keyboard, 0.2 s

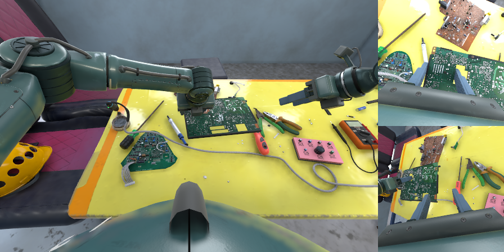R 300 324 390, -46 76 46, 88 33 34, 55. L 12 420 453, -8 88 47, 99 2 13, 63. Base. Head 0 48. Camera 1163, 0 74 67, 100 0 0

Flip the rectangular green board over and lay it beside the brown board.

R> a4 f20 k6 e3 l5 L> f35 w28 x10
